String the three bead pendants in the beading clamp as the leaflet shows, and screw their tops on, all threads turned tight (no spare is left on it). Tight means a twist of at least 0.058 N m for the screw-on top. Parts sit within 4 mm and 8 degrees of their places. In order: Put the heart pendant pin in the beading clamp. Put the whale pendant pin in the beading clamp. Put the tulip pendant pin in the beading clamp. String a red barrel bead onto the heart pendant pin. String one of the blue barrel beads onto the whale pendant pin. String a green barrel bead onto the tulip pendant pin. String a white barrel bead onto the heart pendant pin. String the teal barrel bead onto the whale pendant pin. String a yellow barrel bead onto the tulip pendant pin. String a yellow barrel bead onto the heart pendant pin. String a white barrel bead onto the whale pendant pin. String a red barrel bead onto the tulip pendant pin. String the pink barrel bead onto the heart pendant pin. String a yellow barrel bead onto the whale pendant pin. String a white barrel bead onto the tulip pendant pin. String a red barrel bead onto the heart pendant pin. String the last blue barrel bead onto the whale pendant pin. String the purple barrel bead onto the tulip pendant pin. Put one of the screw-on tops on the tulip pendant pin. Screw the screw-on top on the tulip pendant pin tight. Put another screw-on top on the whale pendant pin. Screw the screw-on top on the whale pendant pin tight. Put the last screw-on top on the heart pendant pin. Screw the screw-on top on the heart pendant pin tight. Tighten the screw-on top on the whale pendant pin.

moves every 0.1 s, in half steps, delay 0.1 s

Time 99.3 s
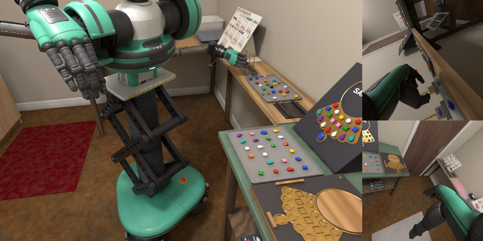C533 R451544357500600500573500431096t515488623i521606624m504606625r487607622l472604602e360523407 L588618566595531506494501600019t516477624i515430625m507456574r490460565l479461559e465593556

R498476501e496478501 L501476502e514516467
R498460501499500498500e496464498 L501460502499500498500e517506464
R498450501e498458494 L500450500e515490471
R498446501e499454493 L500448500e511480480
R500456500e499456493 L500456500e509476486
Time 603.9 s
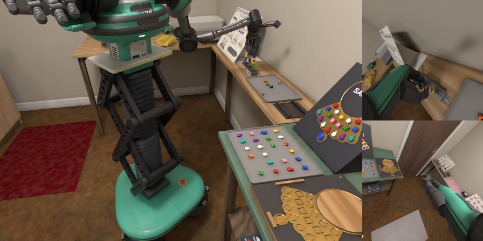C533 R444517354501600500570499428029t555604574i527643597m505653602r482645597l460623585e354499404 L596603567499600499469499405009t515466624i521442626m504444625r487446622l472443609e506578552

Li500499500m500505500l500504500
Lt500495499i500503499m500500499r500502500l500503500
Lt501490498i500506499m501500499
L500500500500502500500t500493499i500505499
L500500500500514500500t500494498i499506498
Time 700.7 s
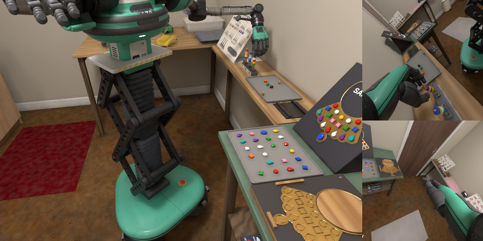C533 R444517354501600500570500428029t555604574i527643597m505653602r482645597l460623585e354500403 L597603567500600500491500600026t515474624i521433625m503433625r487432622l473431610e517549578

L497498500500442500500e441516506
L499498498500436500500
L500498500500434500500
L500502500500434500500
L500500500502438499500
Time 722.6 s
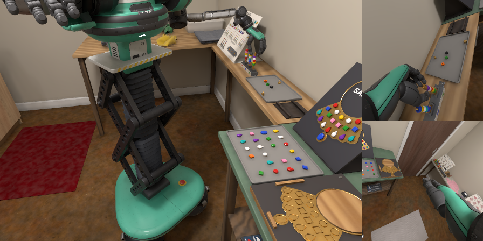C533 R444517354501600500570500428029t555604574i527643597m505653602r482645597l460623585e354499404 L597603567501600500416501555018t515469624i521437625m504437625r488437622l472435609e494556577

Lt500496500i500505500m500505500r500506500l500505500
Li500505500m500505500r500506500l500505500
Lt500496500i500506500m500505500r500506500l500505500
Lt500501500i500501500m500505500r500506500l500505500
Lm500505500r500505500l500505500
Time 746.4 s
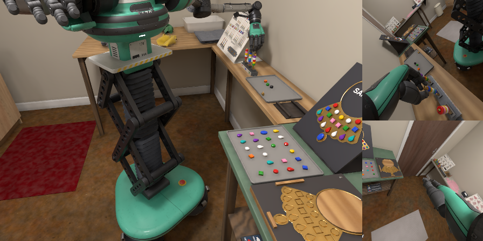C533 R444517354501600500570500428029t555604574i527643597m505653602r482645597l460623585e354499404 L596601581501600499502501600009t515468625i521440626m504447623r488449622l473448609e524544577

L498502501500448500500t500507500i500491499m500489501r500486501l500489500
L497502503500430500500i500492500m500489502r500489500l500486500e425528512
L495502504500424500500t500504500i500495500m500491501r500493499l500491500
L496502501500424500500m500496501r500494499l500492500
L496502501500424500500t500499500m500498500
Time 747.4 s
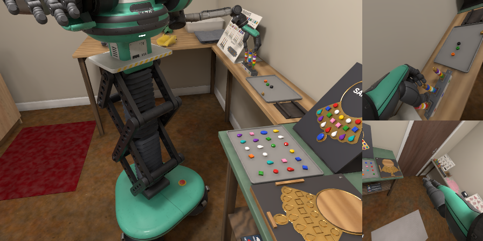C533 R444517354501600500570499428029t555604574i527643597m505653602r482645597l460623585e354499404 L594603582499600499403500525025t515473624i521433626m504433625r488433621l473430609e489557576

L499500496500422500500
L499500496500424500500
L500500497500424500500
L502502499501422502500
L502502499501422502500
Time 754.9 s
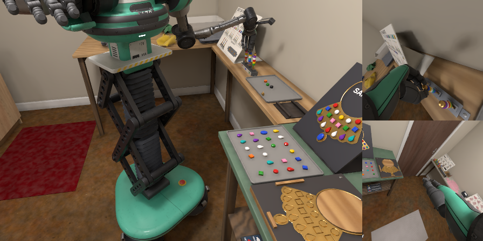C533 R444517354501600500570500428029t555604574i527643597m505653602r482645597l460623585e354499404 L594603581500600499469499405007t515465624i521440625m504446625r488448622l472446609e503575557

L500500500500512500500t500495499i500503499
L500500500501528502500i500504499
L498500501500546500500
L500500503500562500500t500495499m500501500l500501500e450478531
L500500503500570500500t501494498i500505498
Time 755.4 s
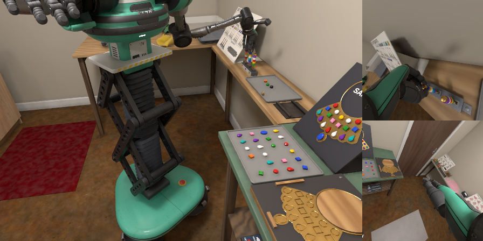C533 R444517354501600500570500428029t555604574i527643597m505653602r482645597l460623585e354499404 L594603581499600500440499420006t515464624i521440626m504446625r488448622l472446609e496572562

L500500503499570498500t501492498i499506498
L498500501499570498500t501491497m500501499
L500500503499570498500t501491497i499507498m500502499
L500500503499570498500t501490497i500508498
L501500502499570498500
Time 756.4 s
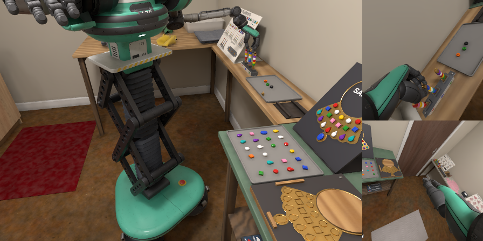C533 R444517354501600500570499428029t555604574i527643597m505653602r482645597l460623585e354499404 L595603582500600500408500539004t515463624i522440626m504448624r488449622l472446609e491555577

L503498500500570500500
L503498500498570501500
L502500499498570501500
L502500499500570500500
L502498499500570500500
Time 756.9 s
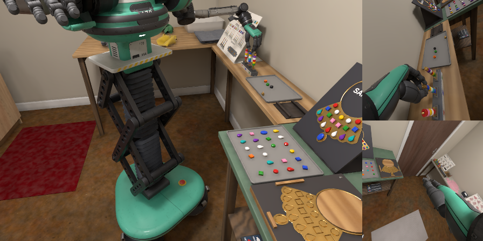C533 R444517354501600500570499428029t555604574i527643597m505653602r482645597l460623585e354499404 L595603582501600499451501587004t515463624i522440626m504448624r488449622l472446609e508550579

L502498499500570500500
L502498499500568500500
L502498499500554500500
L502498499500536500500t501493498i499507498
L500500500500520500500t500498499i500502499
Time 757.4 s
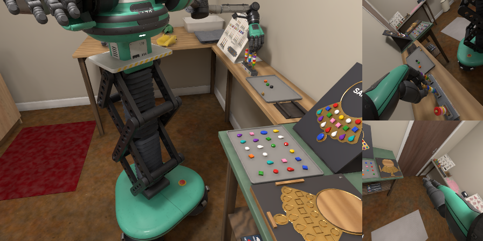C533 R444517354501600500570500428029t555604574i527643597m505653602r482645597l460623585e354499404 L596603581501600499503501600004t515463624i522440626m504448624r488449622l472446609e524544577

Lt500501500i500499500m500499500r500499500l500499500
Lt500501500i500499500m500498500r500498500l500498500
L500498500501496502500t500502500i500498500m500497500r500497500l500497500
L500498500501484502500t500502500i500498500m500497500r500497500l500497500
L500500500500470500500t500505500i500495500m500492500r500493500l500494500
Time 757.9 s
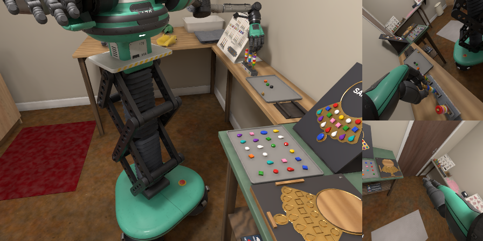C533 R444517354501600500570500428029t555604574i527643597m505653602r482645597l460623585e354499404 L596602581500600499501501600010t515466624i522437626m504445624r488446622l472444609e523544577

L500500503500448500500t500508500i500494500m500489501r500487500l500490500
L498500504500430500500i499497500m500490501e427526513
L497500503502424499500t500504500r500492500l501492500
L496500501502424499500
L497498500499424498500l500497500
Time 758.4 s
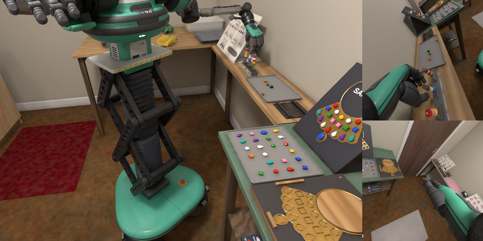C533 R444517354501600500570499428029t555604574i527643597m505653602r482645597l460623585e354500403 L595603582500600500444500583025t515473624i521433626m504433625r487433622l473432609e505551579

L498500501499422498500
L498500501500422500500
L497500500500424500500e446530478
L497500497500424500500
L500500497500422500500e466530474
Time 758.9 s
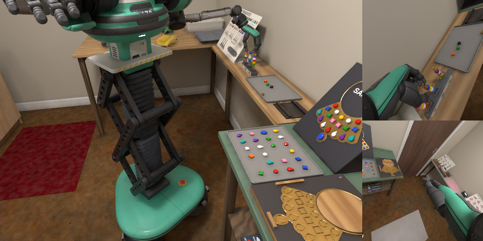C533 R444517354501600500570499428029t555604574i527643597m505653602r482645597l460623585e354499404 L595603582500600500403500524025t515473624i521433626m504433625r487433622l472431609e490558575

L500502497500422500500
L499500498500424500500
L499500498501424502500
L500502497501422502500
L500502497501422502500
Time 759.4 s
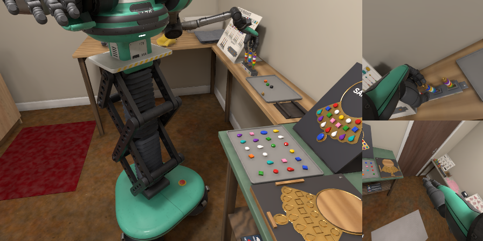C533 R444517354501600500570499428029t555604574i527643597m505653602r482645597l460623585e354499404 L594603582500600500412500453025t515473624i521433626m504433625r487433622l472431609e488567567

L500500497501422502500t500497500i500504500m500503500r500503500l500503500
L500500497501422502500t500495500i500506500m500505500r500505500l500506500
L500502497500426503500i500506500m500505500r500505500
L500500497500442503500t500496500i500507500m500505500r500505500l500506500
L502500499500460503500t500496500i500506500m500505500r500505500l500506500e536506490
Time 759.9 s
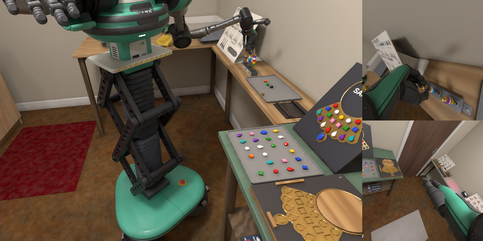C533 R444517354501600500570499428029t555604574i527643597m505653602r482645597l460623585e354499404 L594603581501600499460500408014t515468624i521440626m504439625r487438622l472437610e500575557

L500502500500478503500i500507499m500505500r500505500l500506500
Lt500496500i500507499m500505500r500505500l501506500
Lt500501500i500502499m500505500r500505500l501506500
Lm500505500r500505500
Lt501496499i500503499m500501499r500507500l500504500
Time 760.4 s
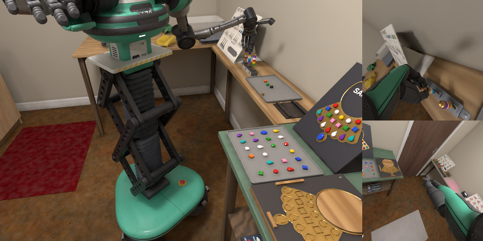C533 R444517354501600500570499428029t555604574i527643597m505653602r482645597l460623585e354499404 L594603582500600499469499405009t515469625i521444625m504445626r487446622l473446610e503575557

Lt501490498i500505499
L500500500500502500500t501488497i500506499
L502500499500512500500m500502499
L502500499500528500500i499507498l500501500
L503500500500546500500m501504498
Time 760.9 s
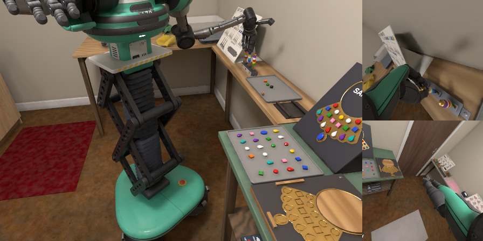C533 R444517354501600500570500428029t555604574i527643597m505653602r482645597l460623585e354499404 L595603581499600499459499409006t515465624i522445626m503444626r487451622l472449610e501575558

L501500502500562500500
L502500499500570500500t500491497i499507497m501504498
L501500502499570498500t500489497e456470535
L503500500499570498500i499507497
L502500499499570498500
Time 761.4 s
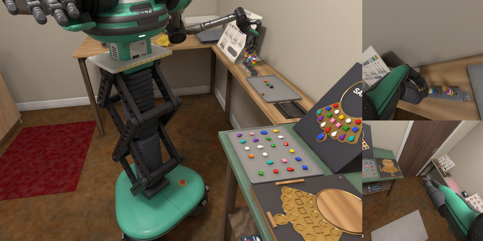C533 R444517354501600500570500428029t555604574i527643597m505653602r482645597l460623585e354499403 L595603581499600500414499450005t515465624i521446626m504444625r487451622l472449610e490568566

L500500500499570498500
L498500501499570498500
L498500501499570498500
L500500500499572498500
L500500500499572498500
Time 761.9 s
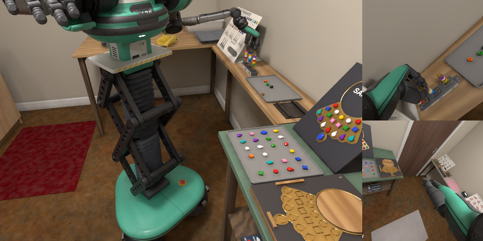C533 R444517354501600500570499428029t555604574i527643597m505653602r482645597l460623585e354499403 L595603581500600500401500514005t515465624i521446626m504444625r487451622l472449610e488558575

L500498500498570501500
L498498501498570501500
L500500500499570498500
L500500500499570498500
L500498500500570500500
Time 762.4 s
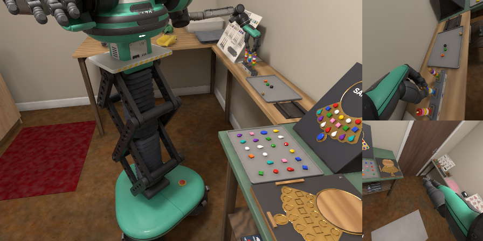C533 R444517354501600500570499428029t555604574i527643597m505653602r482645597l460623585e354499404 L595603581501600500430501572005t515465624i521446626m504444625r487451622l472449610e500553578

L500498500500570500500
L500498500500570500500
L500500500500570500500
L500498500500568500500
L498498501501554502500
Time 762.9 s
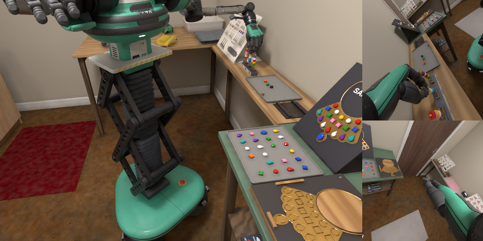C533 R444517354501600500570499428029t555604574i527643597m505653602r482645597l460623585e354499404 L595603581501600499489501599005t515465624i521445626m504444625r487451622l472449610e518547578

L498498501501538502500t500492498i500506498
L500500500500520500500t500497499i500502499m500501499
Lt500501500i500499500m500499500r500499500l500499500
Lt500501500i499498500m500498500r500498500l500498500
L500498500501496502500t500502500m500498500r500497500l500497500
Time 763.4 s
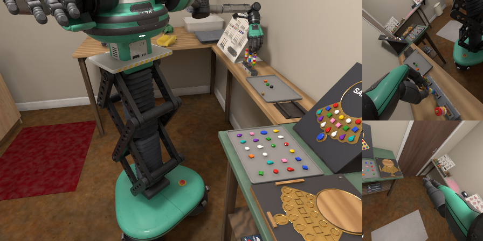C533 R444517354501600500570499428029t555604574i527643597m505653602r482645597l460623585e354499404 L595603581501600499506501600009t515467625i521444626m504443625r487450622l472448610e523545577

L501498502501484502500t500502500i500498500m500498500r500497500l500497500
L501500502500470500500t500505500i500493500m500494500r500493500l499493500
L501502502500448500500t500507500i500490500m500492500r500487500l500488500
L501500502500432500500t500505500r500489500e431524509
L500498503500424500500t500502500r500491500l500493500
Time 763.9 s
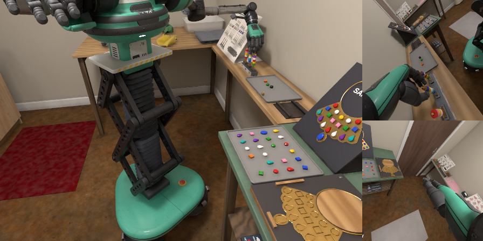C533 R444517354501600500570500428029t555604574i527643597m505653602r482645597l460623585e354499403 L595603581500600500470500595024t515473625i520435626m504434625r487438622l472437610e513549579

L500498503502422499500r500495500l500494500
L500500503500422497500
L500500503499424498500
L498500501500424500500i501500500
L497500500500422500500
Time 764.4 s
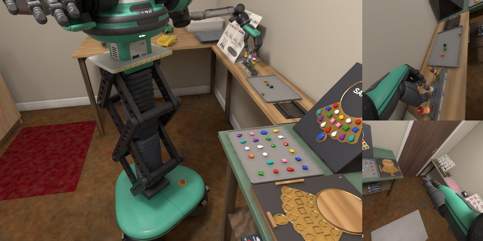C533 R444517354501600500570500428029t555604574i527643597m505653602r482645597l460623585e354499403 L595603582500600500414500551025t515473625i521433626m504433625r487433622l472431610e495555578

L497500500500422500500
L499500498500424500500
L500500497500424500500
L500500497500424500500
L500500497500422500500
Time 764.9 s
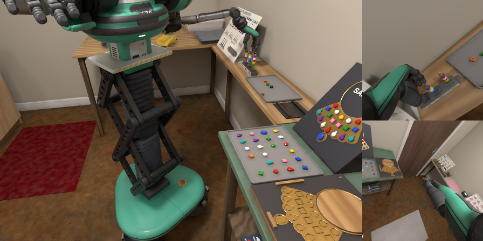C533 R444517354501600500570499428029t555604574i527643597m505653602r482645597l460623585e354499404 L594603582500600500402500481025t515473625i521433626m504433625r487433622l472431610e486560573

L500502497501422502500
L500500497501422502500
L499500498501422502500t500496500i500504500m500503500r500503500l500504500
L499502498501422502500t500494500i500507500m500505500r500505500l500506500
L500502497501426502500t500494500m500505500r500505500
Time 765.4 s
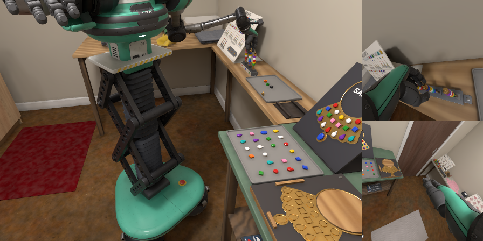C533 R444517354501600500570499428029t555604574i527643597m505653602r482645597l460623585e354499404 L594603582501600499440500420020t515470625i521436626m504436625r487435622l472434610e494571564

L500500497500442503500t500494500i500507500m500505500r500505500l500507499
L502500499500460503500t500495500i500507500m500505500r500505500l500507500
L500502500500478503500t500495500i500507500m500505500r500505500
Lt500500499i499502499m500506500r500505500l501505500
L500500500501498502500m500506499r500505500l501505500
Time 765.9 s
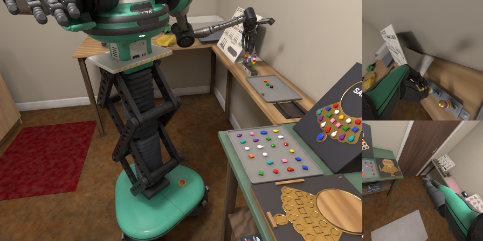C533 R444517354501600500570499428029t555604574i527643597m505653602r482645597l460623585e354499404 L594603581500600499469499405008t514466625i522443627m504444626r487443622l472443610e502574559

Lm500506499r500505500
L500500500t501493499i500506499m500500499r500507500l500504500
Lt501488498i500508499
L500500500498502501500t501487497i500508498
L500500500498514501500t501489497m500501499e488492510
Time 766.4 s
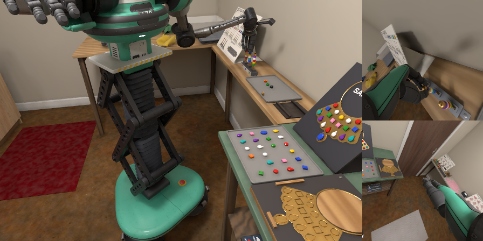C533 R444517354501600500570500428029t555604574i527643597m505653602r482645597l460623585e354499404 L594603581499600500469499405006t514465625i522443627m504445625r487451622l472449609e503574559

L501500502499528498500t502491497m500502499
L501502502499546498500
L501502502500562500500t502491497i499509497
L501500502500568500500t502489497i499509497
L501500502499570498500t502488496i499510496
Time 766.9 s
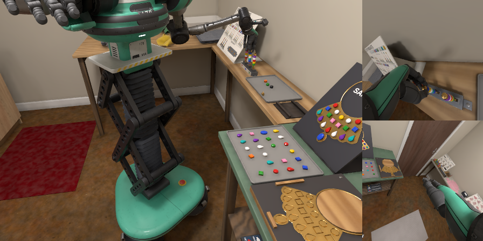C533 R444517354501600500570500428029t555604574i527643597m505653602r482645597l460623585e354499404 L595603582499600500430499428006t514465624i522443626m504445625r487452622l472449609e493569565

L501500502499572498500t502487496m500502499e462464536
L501500502499570498500
L500500500499570498500
L500500500499570498500
L498500501499570498500
